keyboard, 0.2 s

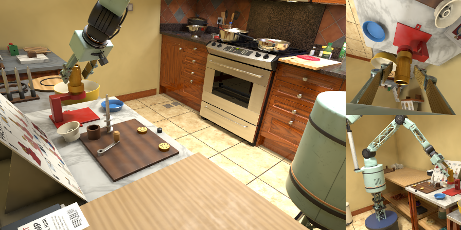R -390 313 957, -52 73 44, -64 1 -77, 80. Base. Camera 1299, 3 44 90, 100 -7 0

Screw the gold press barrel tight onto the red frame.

> a1 f1 w1 k2 q3 l1
